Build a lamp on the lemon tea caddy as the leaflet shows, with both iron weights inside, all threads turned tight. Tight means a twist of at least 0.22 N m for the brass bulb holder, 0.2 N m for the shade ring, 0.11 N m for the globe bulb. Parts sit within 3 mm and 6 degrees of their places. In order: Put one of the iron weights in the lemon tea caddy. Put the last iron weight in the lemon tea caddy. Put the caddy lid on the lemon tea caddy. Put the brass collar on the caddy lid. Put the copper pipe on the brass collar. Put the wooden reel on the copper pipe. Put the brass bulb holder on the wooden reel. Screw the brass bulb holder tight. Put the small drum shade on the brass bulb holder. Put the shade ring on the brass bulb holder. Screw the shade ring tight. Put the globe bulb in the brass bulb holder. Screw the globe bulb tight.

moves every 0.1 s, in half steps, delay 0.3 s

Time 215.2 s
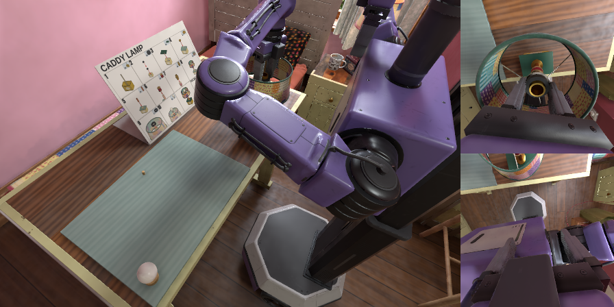C550 R588574401500600500546500589094e614547475 L535613421500600500587500549045e501572345

L500504500500582500500
L500504500500546500500
hold
hold
hold
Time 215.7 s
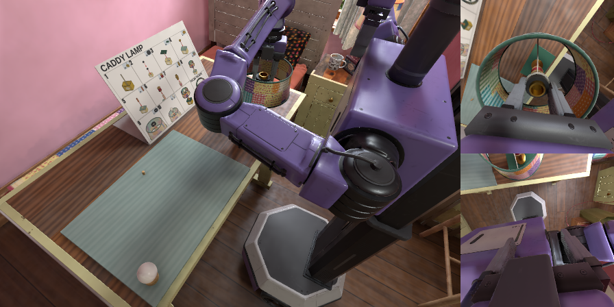C550 R588574401500600500546500589094e614547475 L534613421500600500597500476045e501582348

L500500500
hold
hold
hold
L500500500500500500511
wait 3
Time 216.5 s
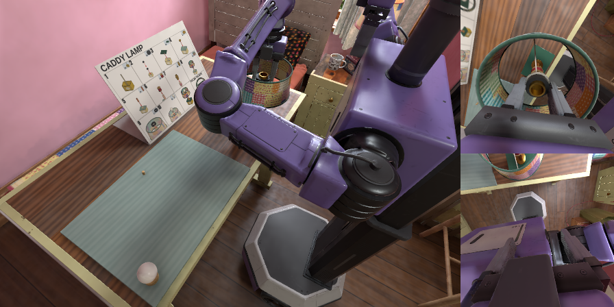C550 R588574401500600500546500589094e614547475 L534613421500600500596500474054e501582348

L500500500500498500500
L500498500500488500500
L500496500500472500500
L500496500500462500500
L500498500500458500500
L500500500500468500500
L500502500
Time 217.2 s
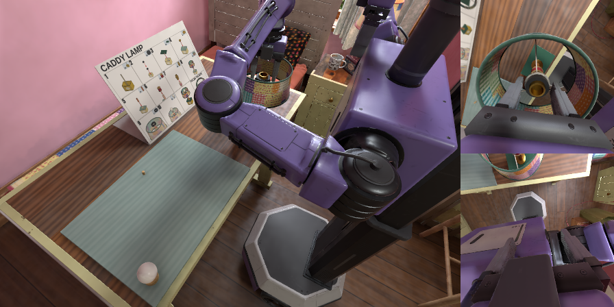C550 R588574401500600500546500589094e614547475 L535612421500600500598500482056e501580347

hold
L500502500
hold
L500500500500500500477
hold
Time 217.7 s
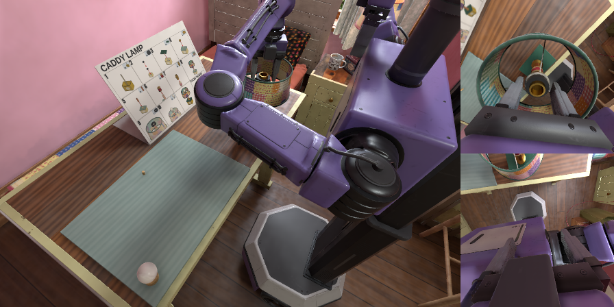C550 R588574401500600500546500589094e614547475 L534613421500600500600500499056e501578347

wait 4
L500502500500502500500
L500506500500508500500
L500512500500512500500
L500516500500516500500
L500518500500518500500
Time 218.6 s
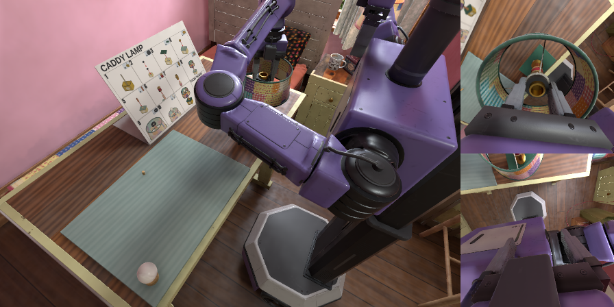C550 R588574401500600500546500589094e614547475 L534613421500600500600500499045e501578347

L500516500500520500500
L499514498500520500500
L499512498497520499500
L500512500497518499500
L500512500497518499500
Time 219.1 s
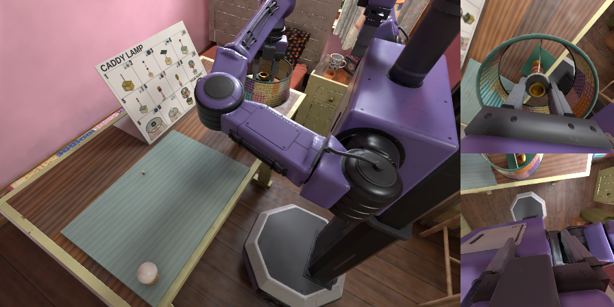C550 R588574401500600500546500589094e614547476 L535613421500600501599500487045e501579347

L500512500500518500500
L500512500500520500500
L500512500500520500500
L499512498500520500500
L499512498500518500500
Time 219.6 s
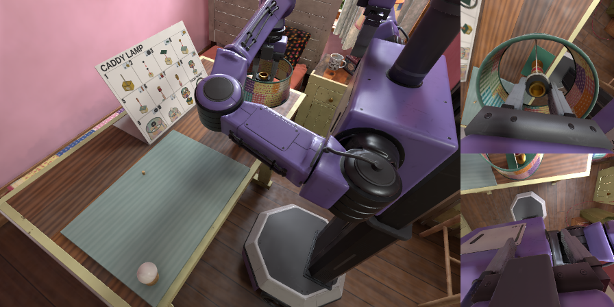C550 R588574401500600500546500589094e614547475 L535613421500600500597500475045e501581348

L499512498497516499500
L500512500497512499500
L500512500497510499500
L498500501500500500500
hold
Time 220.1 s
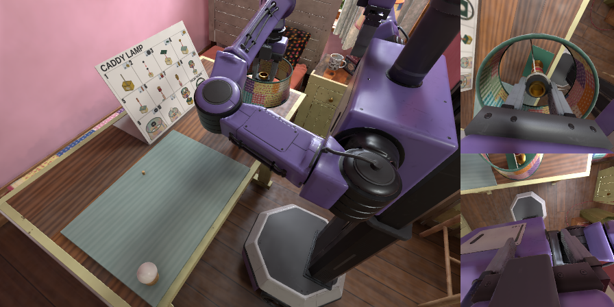C550 R588574401500600500546500589094e614547475 L535613421500600501593500464045e501582348

hold
hold
hold
L500500500500498500511
hold
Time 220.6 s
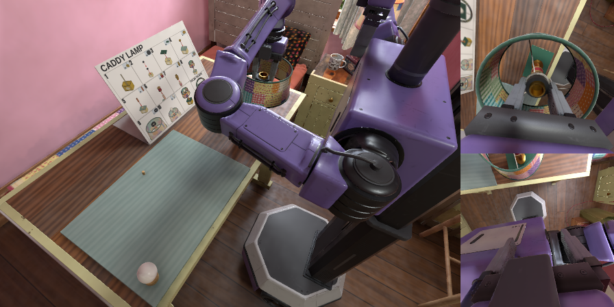C550 R588574401500600500546500589094e614547475 L534613421500600500593500463045e501582348

hold
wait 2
L500482500
L500454500
L500426496
L499412487500498500500
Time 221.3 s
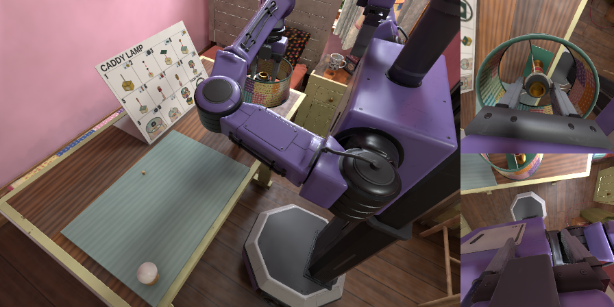C550 R588574401500600500546500589094e614547475 L534613421500600500593500463056e501581348

L490420457500490500500e490440466
L479440418500480500503
L467466379500470500500
L458490354500464500500
L451506344499460498500e447492344
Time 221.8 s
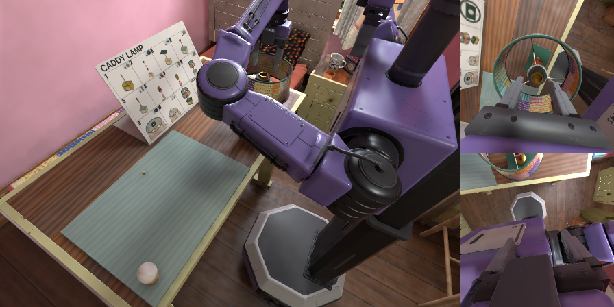C550 R588574401500600500546500589094e614547475 L534598418500600500594500466056e500569343

L449516343499458498500e458504335
L445524345497458499500e472512331
L441528346497458499500e488520330
L437532348497460499503
L434534350497460499500
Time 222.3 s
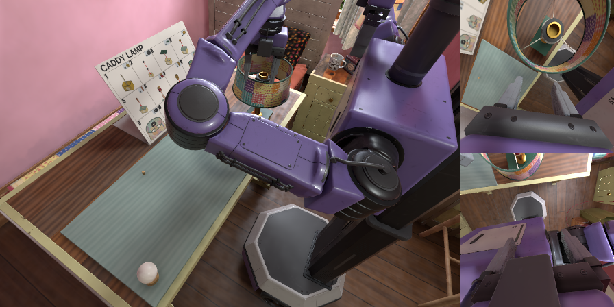C550 R588574401500600500546500589094e614547476 L525597389500600502600500491059e490567312

L431538352497460499500
L429540353497460499500
L427544357497460499500
L425546358497460499500
L420550361497460499503
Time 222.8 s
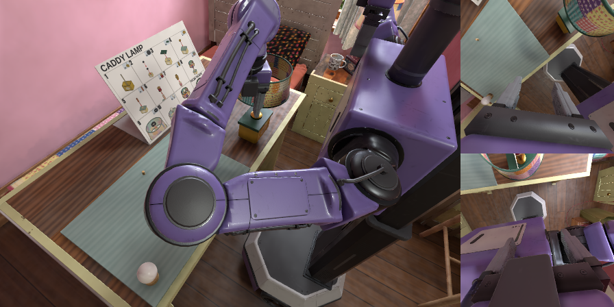C550 R588574401500600500546500589094e614547476 L511603359499600502598500520062e494574276

L418550362497460499500
L415554365497460499500
L414556367496460500500
L411560369496460500500
L409564373498462501500
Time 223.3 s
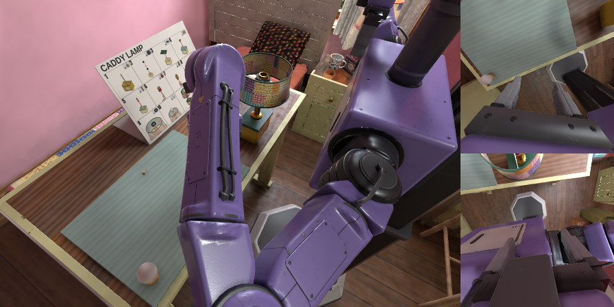C550 R588574401500600500546500589094e614547476 L496613330500600501589499546065e514583249

L406570377498462501503
L407576382498464501500e547506477
L409586389498466501500e529502486
L413596399498468501500e515500493
L428598420498474501500
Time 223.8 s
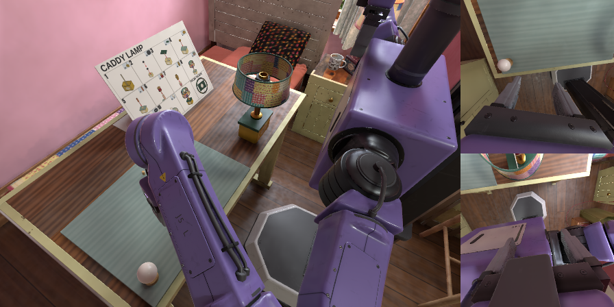C550 R588574401500600500546500589094e614547475 L477625305500600501573499569068e529587240

L449590445497482502500
L472568470
L487540487
hold
hold
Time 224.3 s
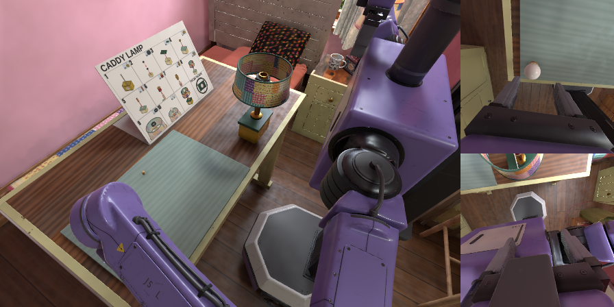C550 R588574401500600500546500589094e614547476 L462643288501600501558499581068e530587239

hold
Re500510496 L502504499e503516498
L503520501
L503538501
L501554502
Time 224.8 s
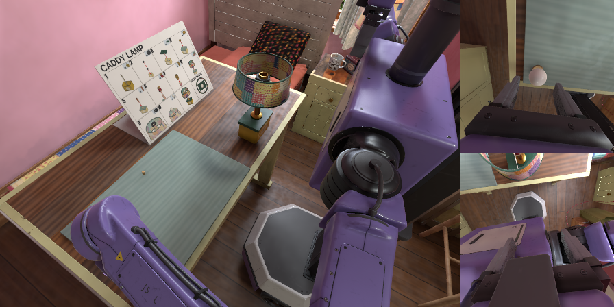C550 R588574401500600500546500589094e614547475 L461647287500600500558500582068e530587239

L501564502
L501562502
L500552500
L502534499
hold
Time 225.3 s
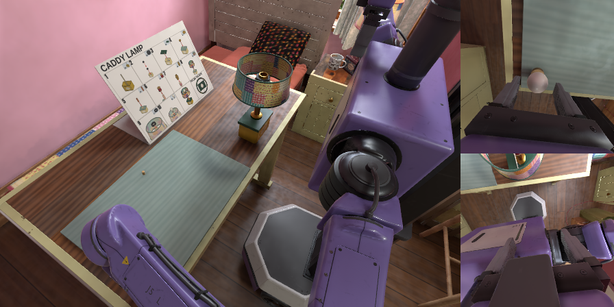C550 R588574401500600500546500589094e614548475 L462657287500600499558500581068e529589239

hold
L500500500
hold
hold
L500500500500500500463
hold
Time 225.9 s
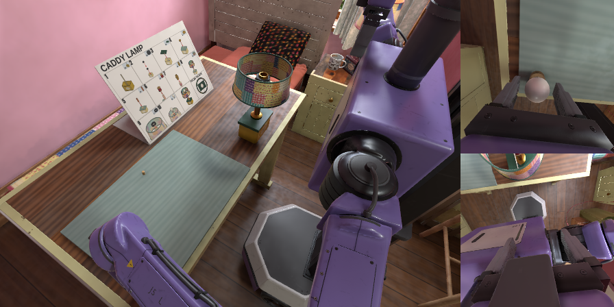C550 R588574401500600500546500589094e614548475 L462661287500600500558500582068e529590240

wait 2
L500486500
L500464500
L499432513501498502500
L497402537500496500500
L499386569500492500500
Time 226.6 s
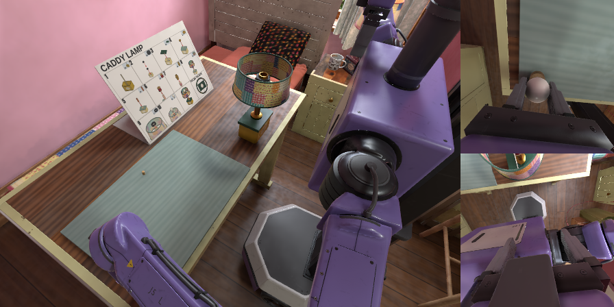C550 R588574401500600500546500589094e614548475 L462660287500600500558500581043e529590239

L501384599499488498500
L503392618500486500500
L509400631500484500500
L517408636502484499500
L523412639502484499500
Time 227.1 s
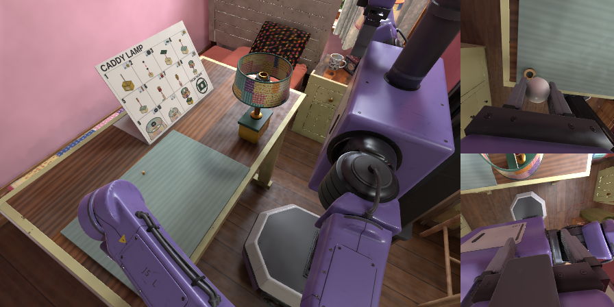C550 R588574401500600500546500589094e614548475 L462641298499600500554500584043e522588243

L528418638500484500500
L534422641500482500500e421466588
L539426641500482500500e426464593
L546428641502480499500
L552430640502480499500
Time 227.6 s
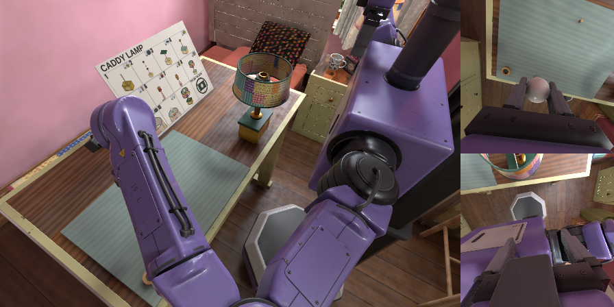C550 R588574401500600500546500589094e614548475 L465622326499600500544500590043e506583257

L558432638502480499500
L565434637500480500500
L571438635500480500500e476434612
L576440632501480502500e485436616
L579444630503480501500e495438616
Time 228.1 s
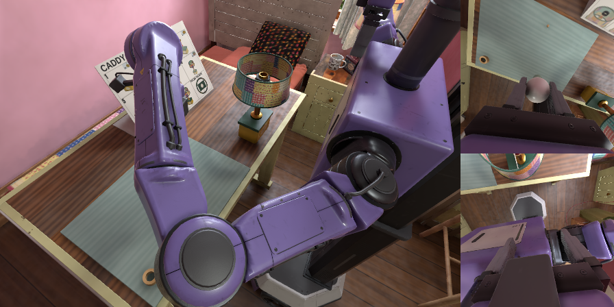C550 R588574401500600500546500589094e614548475 L475607355500600500531500595043e495572278

L585446628503480501500e507436616
L591448627502480499500e520436618
L598450622502480499500e530440618
L603454619502480499500e540442616
L610460615503480501500e548448614
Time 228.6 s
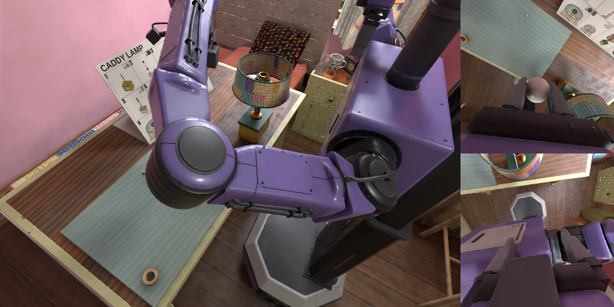C550 R588574401500600500546500589094e614548475 L491596381500600499517501599043e494558303

L614464610503480501500e558452610
L621472606503480501500e564458606
L625480601502480499500e570466605
L618500586502482499500e564478590
L599522568502486499500e546494570
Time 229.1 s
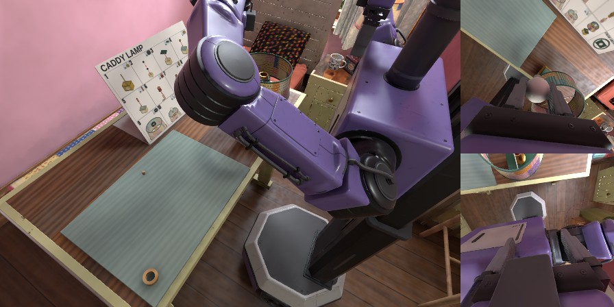C550 R588574401500600500546500589094e614548475 L513587405499600499503501600043e504547326

L567544543
L535558523
L511556507
L501536502502500499500
L499516498
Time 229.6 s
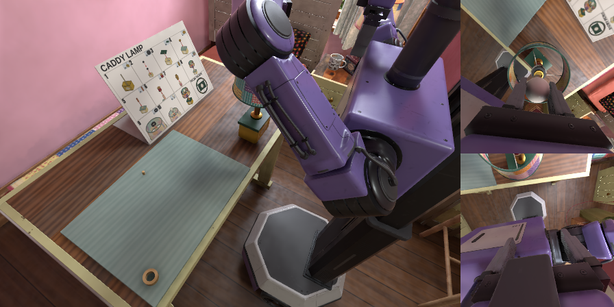C550 R588574401500600500546500589094e614548475 L534589421499600499492501600043e513545340

hold
hold
hold
hold
L498504501
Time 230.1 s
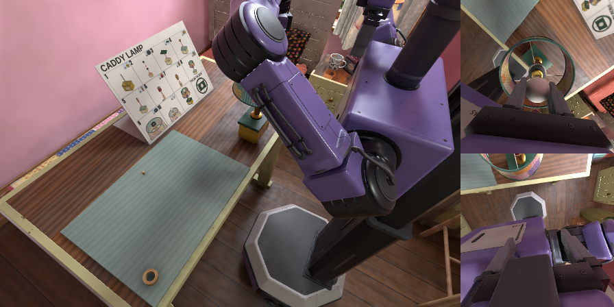C550 R588574401500600500546500589094e614548475 L535595421500600500492500600043e512547340

L500508500
L500512500
L500512500
L500512500
L500514500
L500514500
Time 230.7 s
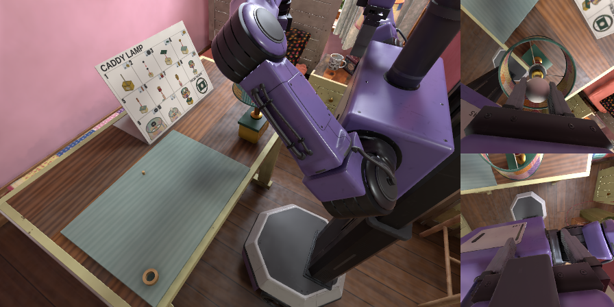C550 R588574401500600500546500589094e614548475 L535597421500600500492500600043e511547341

L500514500
L500512500
L500512500
L500512500
L500512500
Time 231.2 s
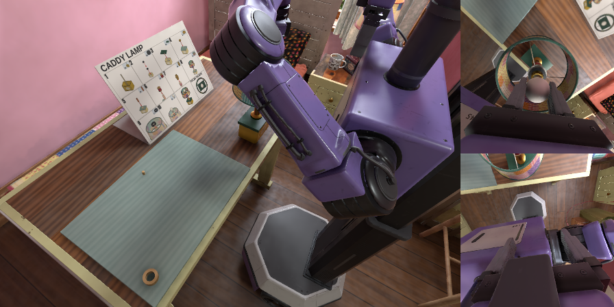C550 R588574401500600500546500589094e614548475 L534600421500600500492500600043e511548341

L500514500
L502512499e494510501
hold
L500504500
hold
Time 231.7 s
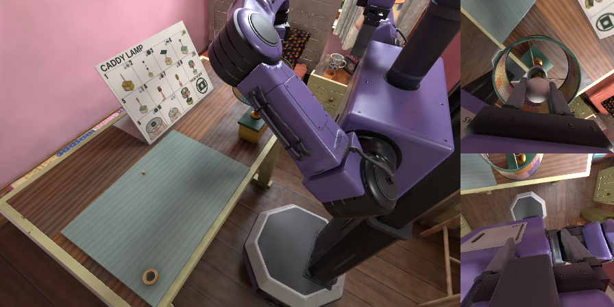C550 R588574401500600500546500589094e614548475 L535602421500600500492500600043e510549341

hold
L500504500500526500500
L499504498500554500500
L499504498500590500500e475544509
L499506498500614500500
L500506500500630500500
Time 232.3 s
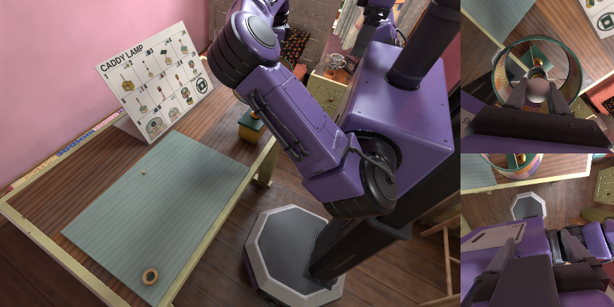C550 R588574401500600500546500589094e614548475 L535603421500600500498500600043e509551341

L500506500500636500500e476568518
L500506500500638500500
L500504500499638498500
L500504500499638498500e488568519
L500504500499636498500
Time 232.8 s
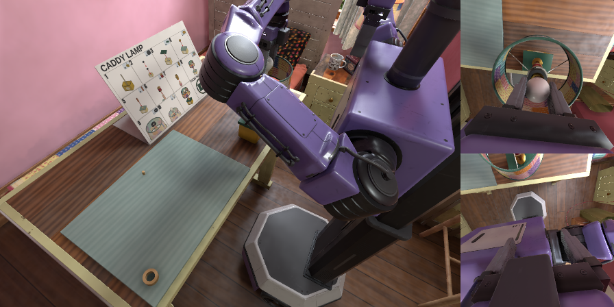C550 R588574401500600500546500589094e614548475 L535603421499600500571500570043e504562344

L500504500500636500500e495572522
L500504500500634500500e497552514
L500504500500616500500
L500502500500592500500e499512503
L500502500500558500500
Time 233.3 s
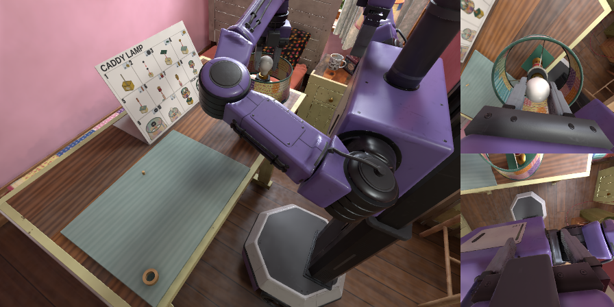C550 R588574401500600500546500589094e614548475 L534603421500600500598500482043e502575348

hold
hold
hold
hold
L500502500500500500511
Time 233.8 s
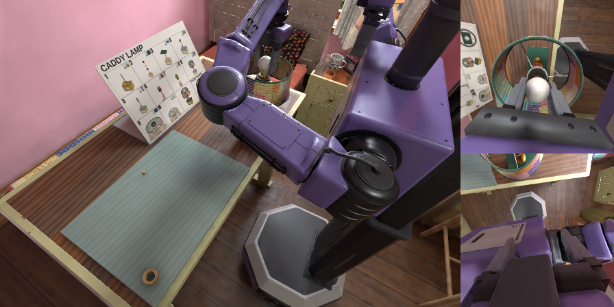C550 R588574401500600500546500589094e614548475 L534603421500600500576500436043e502577349

hold
hold
hold
L500498500500486500500
L500496500500460500500
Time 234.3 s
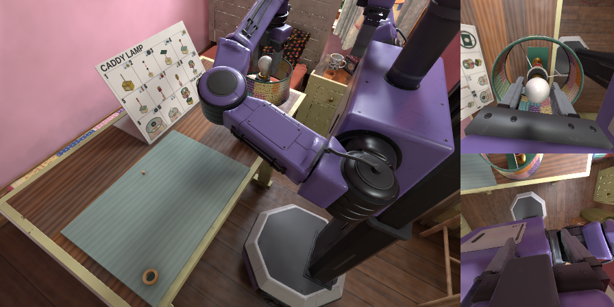C550 R588574401500600500546500589094e614548475 L534603421500600500576500435054e502577349

L500494500500424500500
L500494500500392500500
L500496500500372500500e506438480
L499498498500362500500
L499500498502358499500e512438478
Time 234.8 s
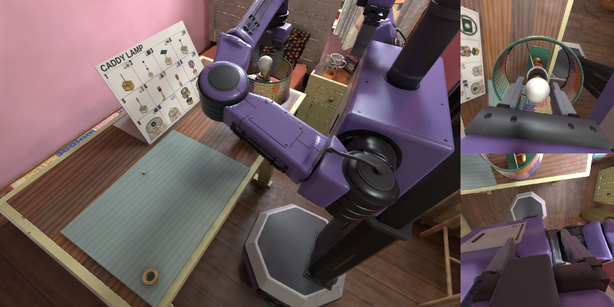C550 R588574401500600500546500589094e614548475 L535603421500600500593500464054e503571347

L499500498502356499500
L500500500500356500500e522436482
L500498500500356500500
L500498500500358500500e531438485
L500498500501358502500
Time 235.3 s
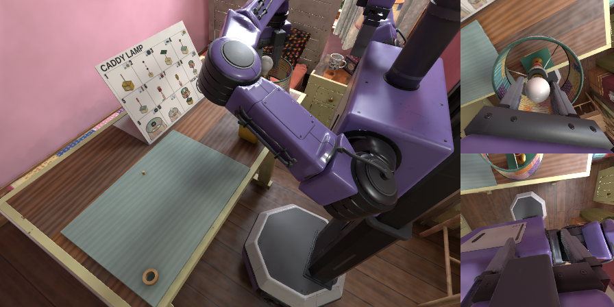C550 R588574401500600500546500589094e614548475 L534603421500600500581500559054e506558343

L500500500500358500500e539442487
L500498500500356500500
L500500500500356500500e546446490
L500498500500356500500
L500500500500370500500
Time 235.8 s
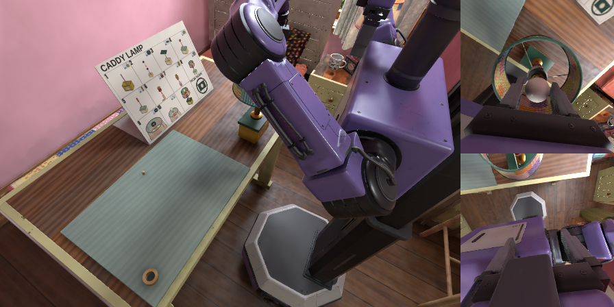C550 R588574401500600500546500589094e614548475 L534603421500600500492500600054e513545340

L499498498500392500500
L499500498500424500500
L499502498500458500500
L500504500500484500477
Le496504500
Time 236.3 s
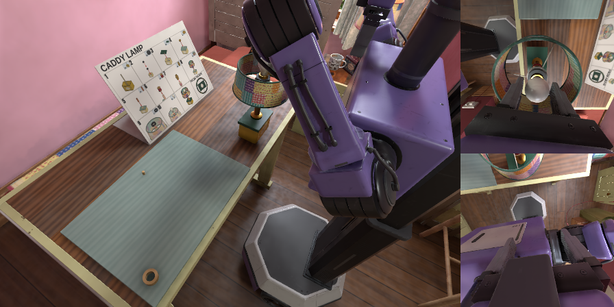C550 R588574401500600500546500589094e614548475 L534603421500600500419500558054e523535339

L500502500500500500500
hold
L500502500500514500500
L500504500500542500500
L500506500500576500500
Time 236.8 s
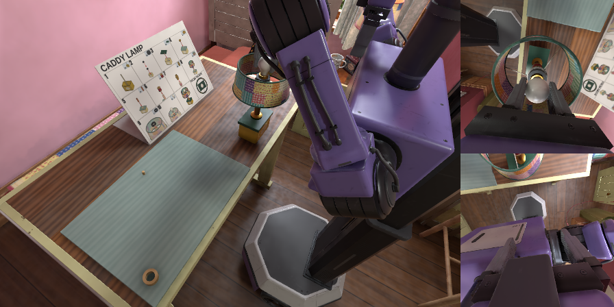C550 R588574401500600500546500589094e614548475 L534603421500600500415500552043e523535339

L500506500500610500500e453542504
L500506500500630500500
L500506500500642500500
L500506500499646498500e447562510
L500506500499646498500
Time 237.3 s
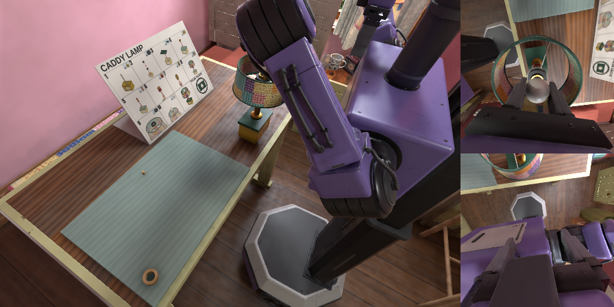C550 R588574401500600500546500589094e614548475 L534603421500600500452500588043e517540339

L500506500499646498500e453570515
L500506500500646500500
L502506499500648500500
L502506499500648500500e470570516
L500506500500648500500
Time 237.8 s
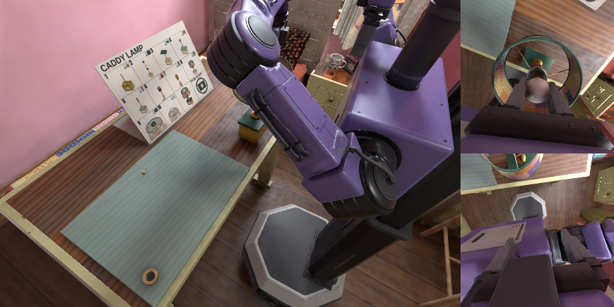C550 R588574401500600500546500589094e614548475 L534603421500600500549500587043e508552341

L499506498500646500500e478576521
L499506498500646500500
L499506498500646500500e488574522
L499506498498646501500
L499506498500646500500e498572523
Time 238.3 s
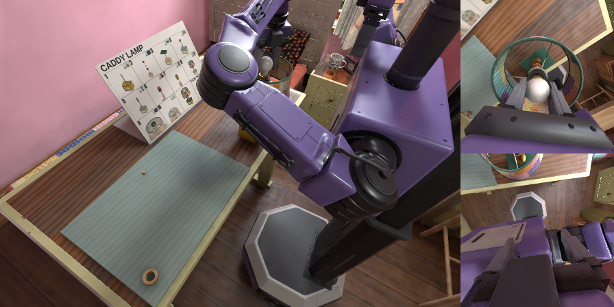C550 R588574401500600500546500589094e614548475 L535603421500600501600500502043e503566345

L499504498500634500500
L499504498500612500500
L499502498500580500500
L499502498500546500500
hold
